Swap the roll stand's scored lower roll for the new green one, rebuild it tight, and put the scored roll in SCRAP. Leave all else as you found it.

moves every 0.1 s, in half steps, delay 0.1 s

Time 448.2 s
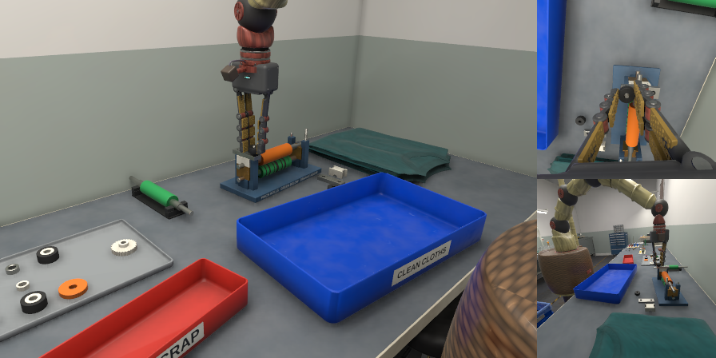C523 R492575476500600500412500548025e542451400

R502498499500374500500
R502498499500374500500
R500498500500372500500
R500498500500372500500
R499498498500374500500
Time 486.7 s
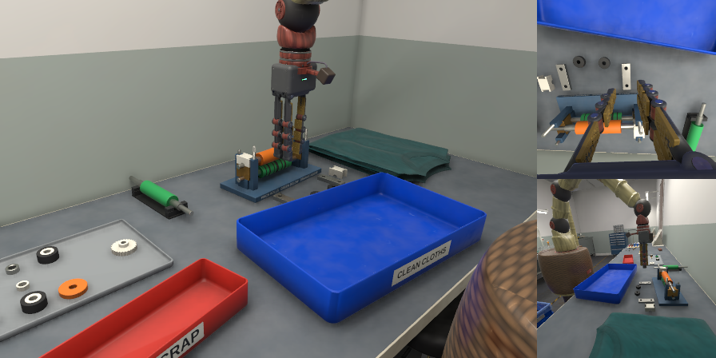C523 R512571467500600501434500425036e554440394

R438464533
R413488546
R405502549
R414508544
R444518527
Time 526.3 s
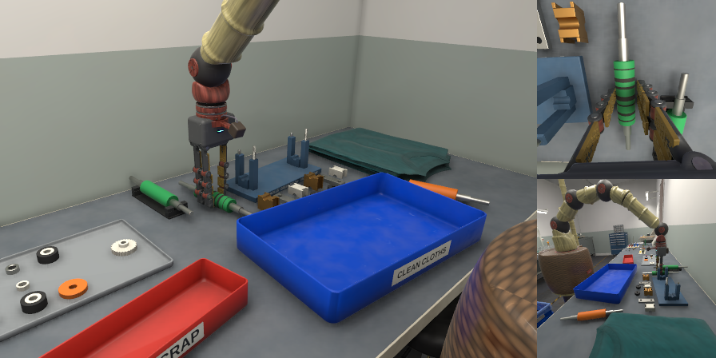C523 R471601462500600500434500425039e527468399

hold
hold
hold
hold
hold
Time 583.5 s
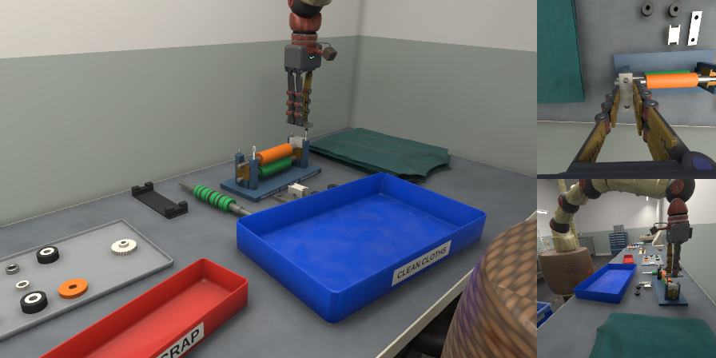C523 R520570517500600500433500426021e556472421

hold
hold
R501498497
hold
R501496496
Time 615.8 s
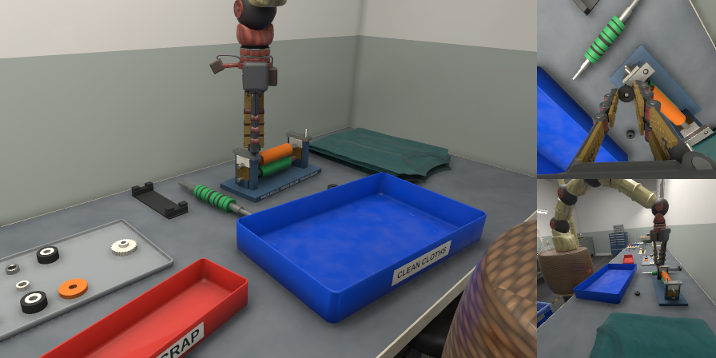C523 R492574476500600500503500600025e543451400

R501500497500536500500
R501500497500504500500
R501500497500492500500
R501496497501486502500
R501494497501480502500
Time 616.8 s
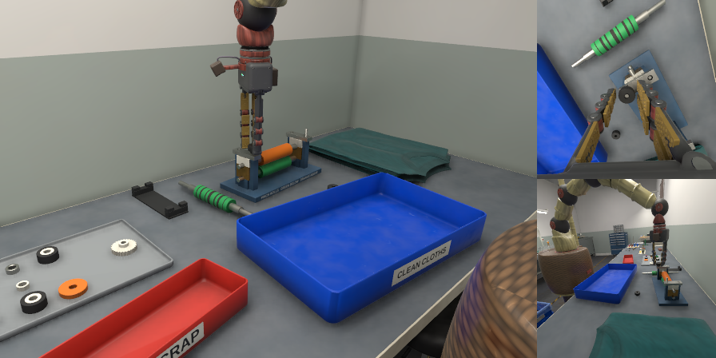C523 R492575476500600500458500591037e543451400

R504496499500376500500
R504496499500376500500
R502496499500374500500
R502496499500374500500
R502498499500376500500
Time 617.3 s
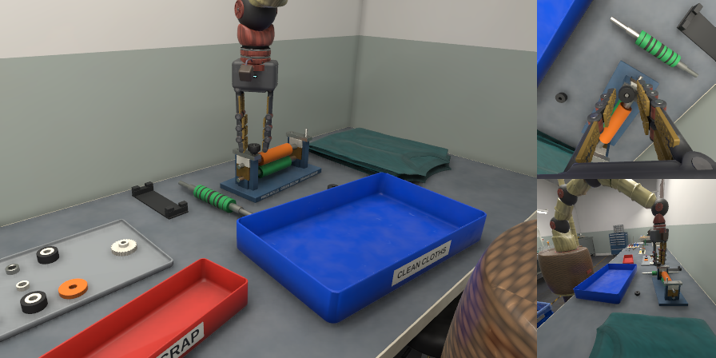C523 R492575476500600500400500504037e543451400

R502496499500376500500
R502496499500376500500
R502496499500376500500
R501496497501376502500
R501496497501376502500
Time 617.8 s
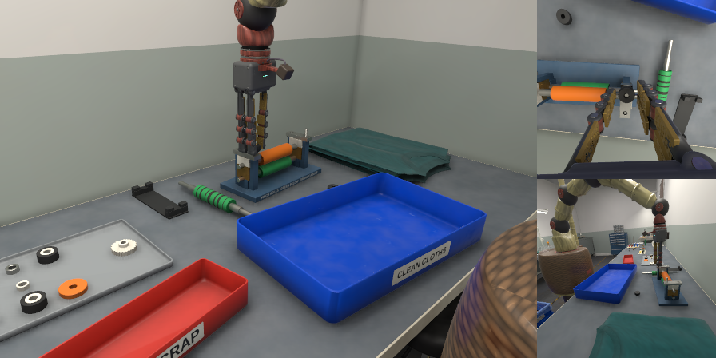C523 R493575476500600499450500413037e543452400

R502496499502376499500
R502498499502376499500
R499498498500374500500
R501496497500374500500
R502496499500376500500
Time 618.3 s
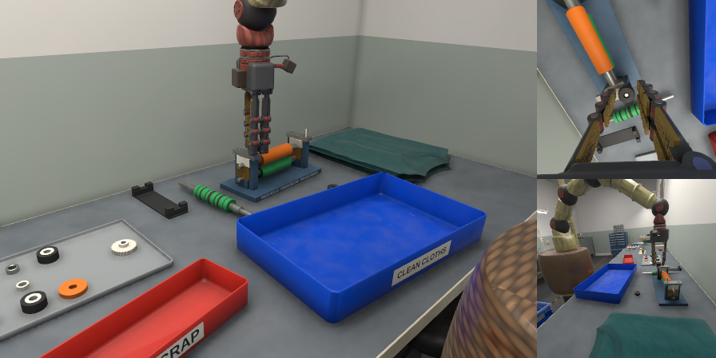C523 R492575476500600500554500416037e543452400

R502496499500376500500
R501496497500376500500
R501496497501376502500
R501496497501382502480
R503496497500418500500
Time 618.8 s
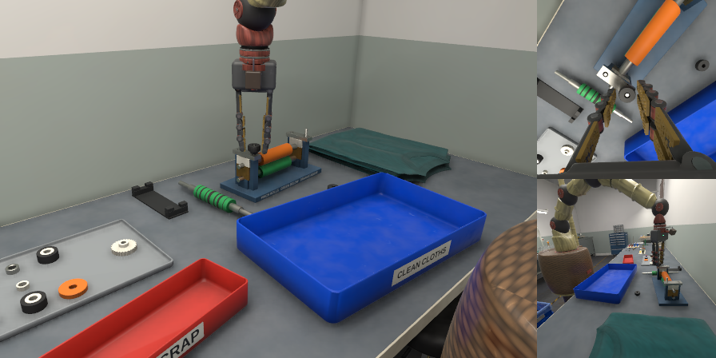C523 R492575476500600500600500508037e543452400

R501496497500458500500
hold
R502498499
hold
hold
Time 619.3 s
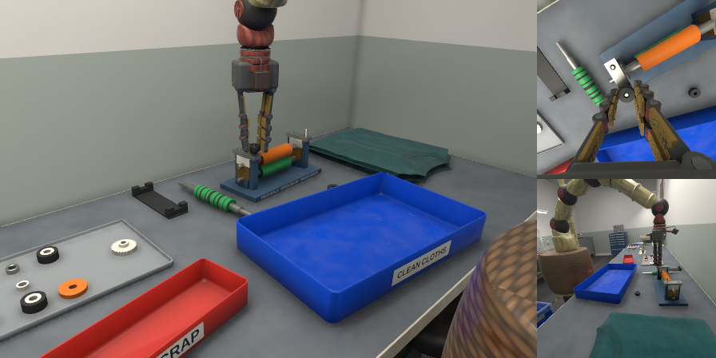C523 R492575476500600500593500536026e543452400

hold
hold
R502496499500548500500
R502498499500598500500
R502498499500626500500
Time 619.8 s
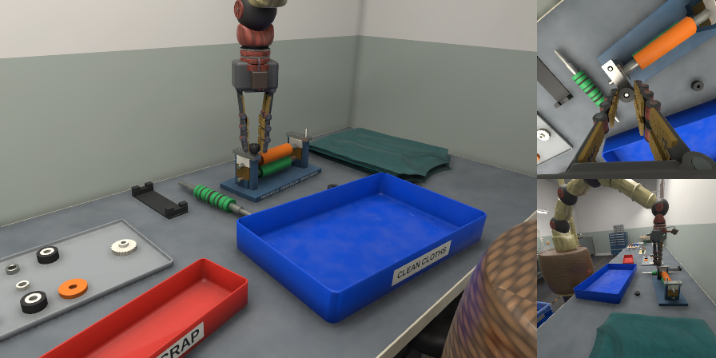C523 R492575476500600500599500516025e543452400

R502498499500628500500
R502498499500628500500
R502498499500626500500
R502498499500626500500
R504498499500628500500
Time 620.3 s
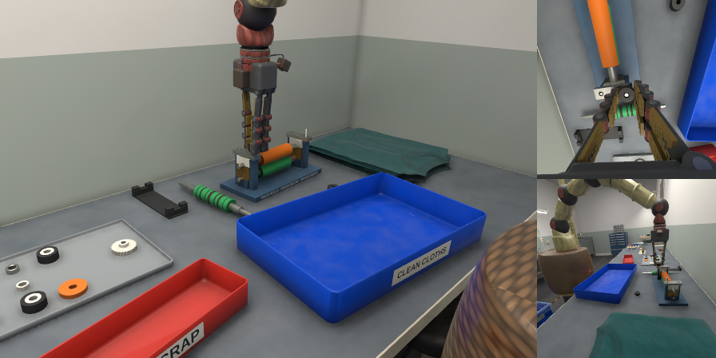C523 R492575476500600500558500419025e543452400

R504498499500628500500
R504498499500628500500
R503498497500628500500
R503498497500628500500
R503498497500628500500
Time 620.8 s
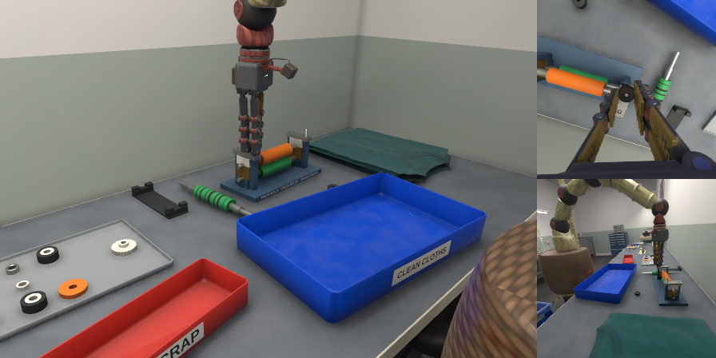C523 R492575476500600500452500412025e543452400

R503498497500628500500
R503498497500628500500
R503498497500628500500
R502498495500626500500
R502498495500626500500
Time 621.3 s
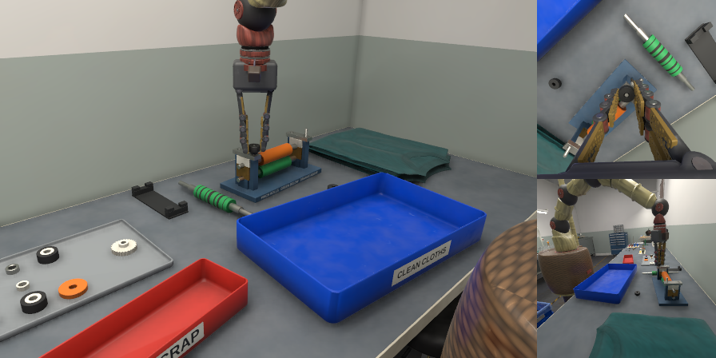C523 R492575476500600500400500505025e543452400

R502498495500628500500
R501498496500628500500
R501498496500628500500
R501498496500628500500
R501498496501628502500
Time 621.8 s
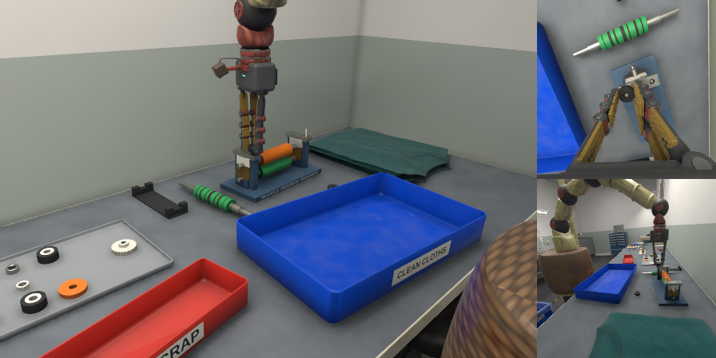C523 R493575476500600500460500592025e543452400

R501498496501620502511
R499498498500580500500
R499496498500534500500
R499496498500504500500
R501496497501492502500
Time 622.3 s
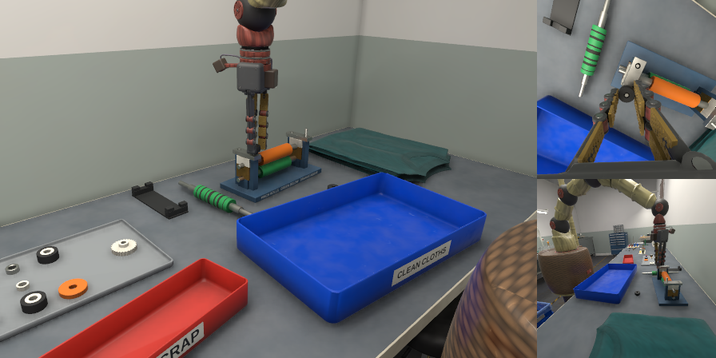C523 R492575476500600500529500596028e543452400

R501498497500486500500
R502496499500480500500
R502496499500444500500
R502496499501404502500
R503496497500380500500
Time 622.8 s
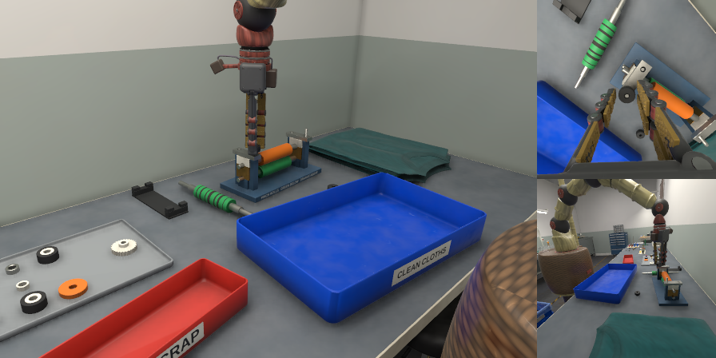C523 R492575476500600500499500600036e543452400

R504496499500376500500
R502496499500376500500
R502498499500376500500
R502496499500376500500
R504496499500374500500
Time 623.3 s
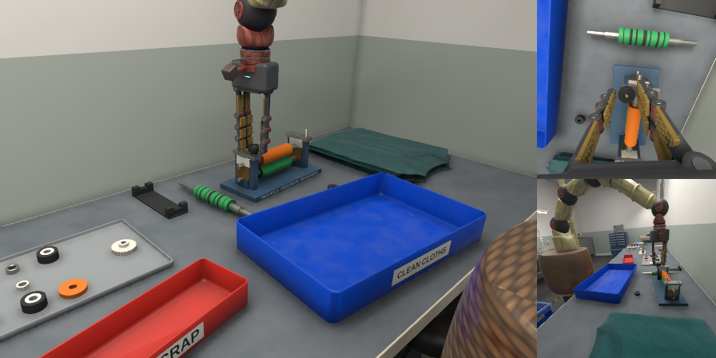C523 R492575476500600500411500546036e543452400

R502496499500374500500
R501496497500376500500
R502496499500376500500
R502496499500376500500
R502498499500376500500
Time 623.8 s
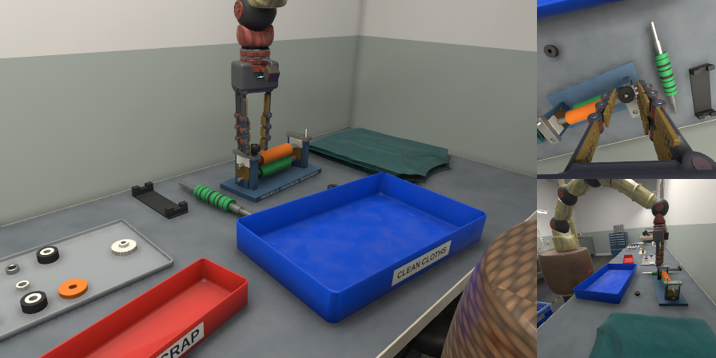C523 R492575476500600500418500442036e543452400

R502498499501376502500
R502496499501376502500
R502496499500376500500
R501496497502376499500
R501498497500376500500
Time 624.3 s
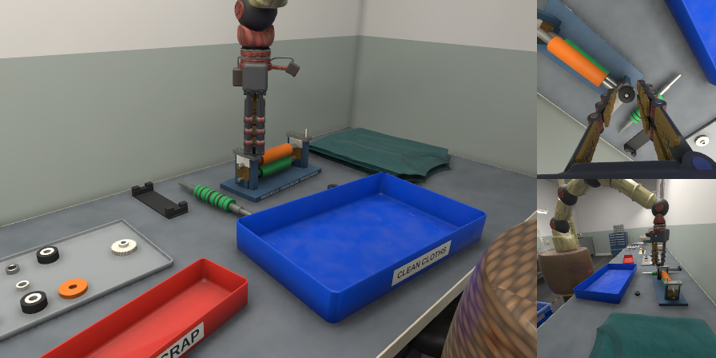C523 R492575476500600500513500401036e543452400

R501496497500374500500
R502496499500374500500
R501496497501376502500
R501496497501376502500
R501496497500376500500
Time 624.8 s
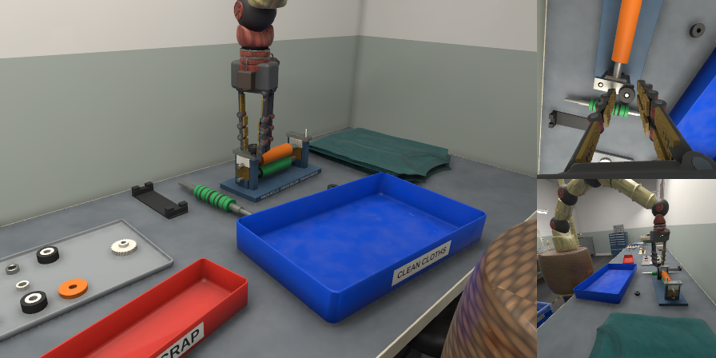C523 R492575476500600500594500466036e543452400

R502496499502382499480
R502496499500418500500
R501496497500458500500
hold
hold
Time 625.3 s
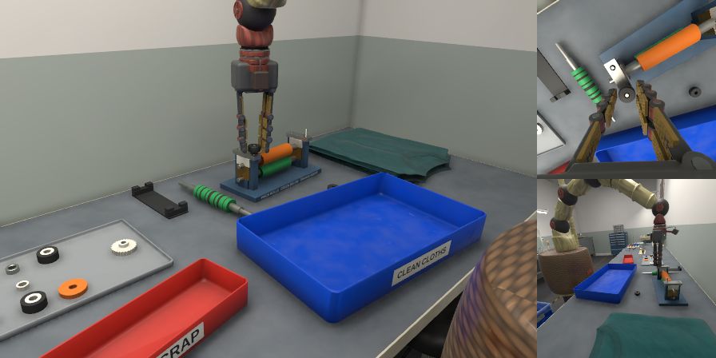C523 R492575476500600500593500536030e543452400

hold
hold
hold
R502496499501550502500
R502496499501598502500
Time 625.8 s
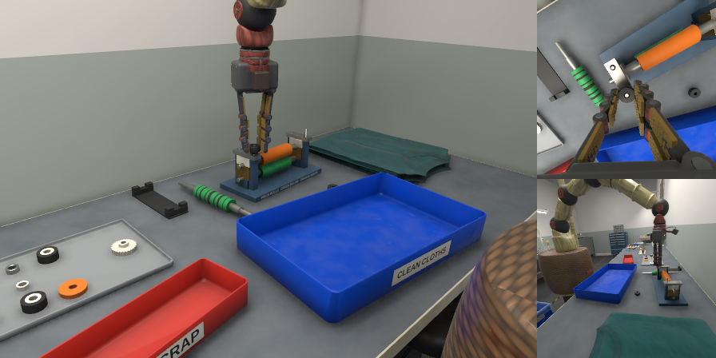C523 R492575476500600500594500534025e542452400

R502496499500624500500
R502496499500626500500
R502496499500628500500
R502496499500628500500
R502496499500628500500
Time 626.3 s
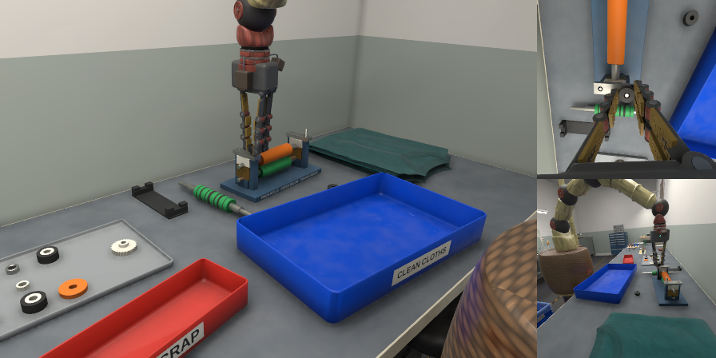C523 R492575476500600500574500433025e543452400

R503496497500628500500
R503496497500628500500
R503496497500628500500
R503496497500628500500
R503496497500628500500
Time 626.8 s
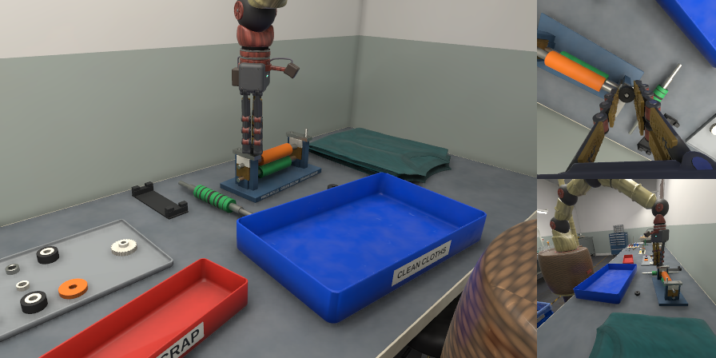C523 R492575476500600500472500404025e543452400

R503496497500628500500
R503496497500626500500
R503496497500626500500
R503496497500628500500
R501496496500628500500
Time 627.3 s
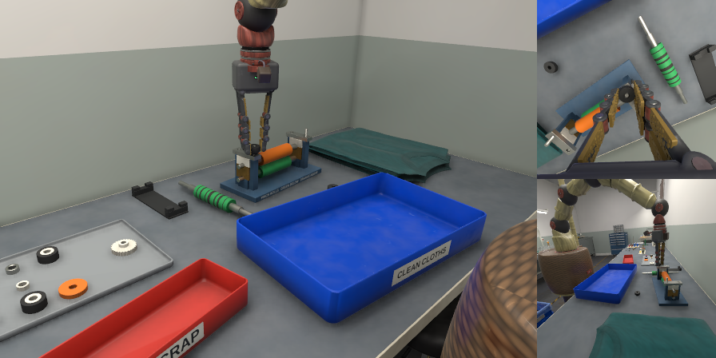C523 R492575476500600500402500482025e543452400

R501496496500628500500
R501496496500628500500
R501496496500628500500
R501496497500628500500
R501496497500626500500
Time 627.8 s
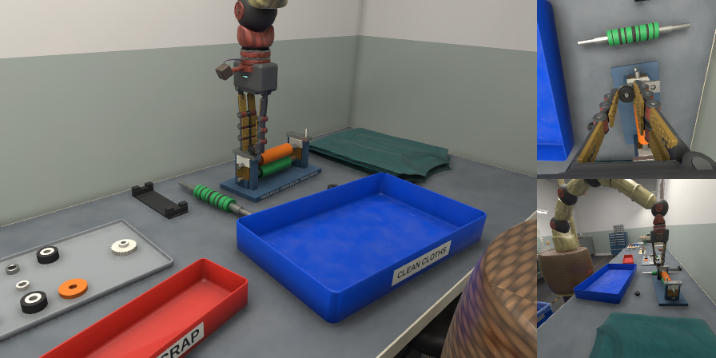C523 R493575476500600500441500581025e543451400

R501496497498626501500
R501496497498620501511
R501496497500580500500
R501496497500536500500
R501496497500504500500
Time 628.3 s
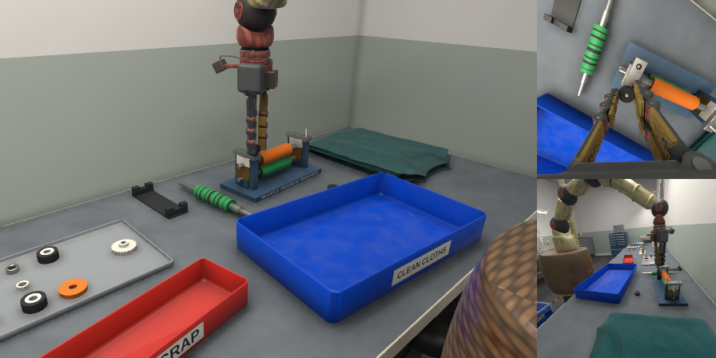C523 R492575476500600500527500596027e543452400

R501496497500492500500
R502498499500488500500
R502498499498480501500
R502498499500444500500
R502496499500404500500
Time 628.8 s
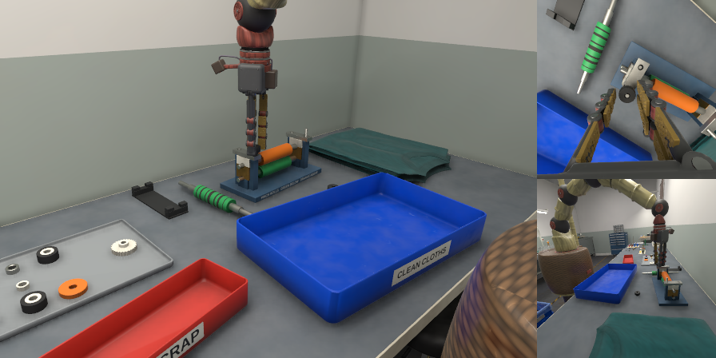C523 R492575476500600500517500599036e542452400

R503496497500380500500
R504496499500376500500
R502496499500376500500
R502496499500376500500
R502496499500374500500
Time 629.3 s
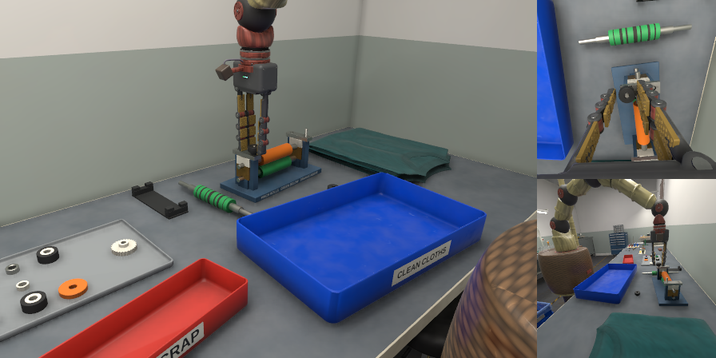C523 R492575476500600500424500565036e543452400

R503496497500374500500
R502496499500376500500
R502496499500376500500
R502498499500376500500
R502496499500376500500
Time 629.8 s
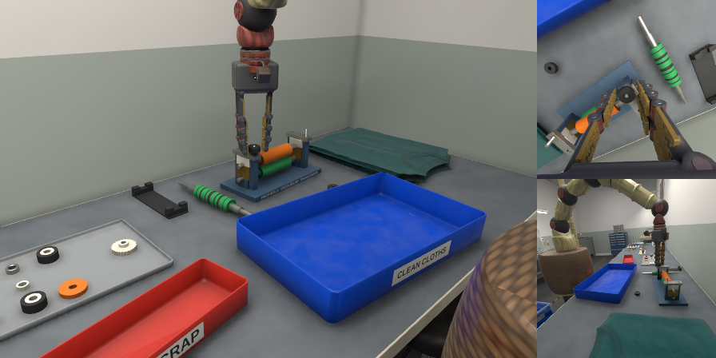C523 R492575476500600500408500462036e543452400

R502496499500376500500
R502496499500376500500
R501498497500376500500
R502496499500376500500
R502496499500374500500
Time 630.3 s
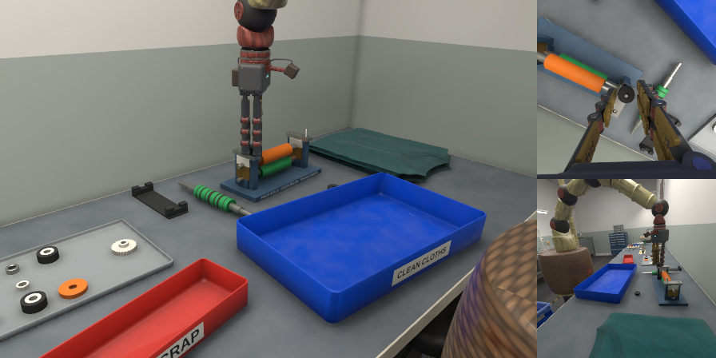C523 R492575476500600500491500400036e543452400

R502496499500374500500
R501496497500376500500
R501496497501376502500
R501496497501376502500
R501498497500376500500
